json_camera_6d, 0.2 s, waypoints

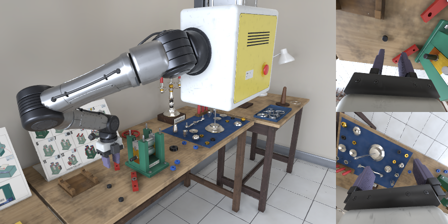R 245 -143 1338, 39 88 25, -12 32 -94, 94. L -237 209 991, 2 95 32, 67 -26 70, 36. Base. Camera 625, -2 -95 -32
{"right": {"position": [0.245, -0.143, 1.338], "rotation": [0.911, -0.337, -0.237, -0.124, 0.323, -0.938], "gripper": 0.094}, "left": {"position": [-0.237, 0.209, 0.991], "rotation": [-0.743, -0.199, 0.639, 0.668, -0.255, 0.699], "gripper": 0.036}, "base": [0.000, 0.000, 0.000]}

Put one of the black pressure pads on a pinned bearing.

{"right": {"position": [0.244, -0.143, 1.338], "rotation": [0.911, -0.337, -0.237, -0.124, 0.324, -0.938], "gripper": 0.094}, "left": {"position": [-0.249, 0.250, 0.990], "rotation": [-0.743, -0.202, 0.638, 0.668, -0.255, 0.699], "gripper": 0.036}, "base": [0.000, 0.000, 0.000]}
